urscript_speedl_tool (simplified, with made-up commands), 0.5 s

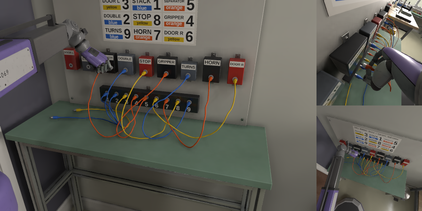R -255 355 1106, -3 93 36, 96 14 -26, 0, tips 18 36 104, 19 60 104, 7 33 70, -8 29 64, -17 31 56. Base. Camera 1367, 0 42 91, 100 1 0

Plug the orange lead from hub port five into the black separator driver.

speedl(in_tool([0.022, 0.002, 0.010, 0.00, 0.00, 0.00]), a=5)
rq_move(255)
set_thumb([0.000, 0.004, 0.000])
set_index([0.000, -0.002, 0.000])
set_middle([0.000, 0.000, -0.003])
set_ring([0.000, 0.000, 0.000])
set_little([0.000, 0.000, 0.000])
set_base([0.000, 0.000, 0.000])
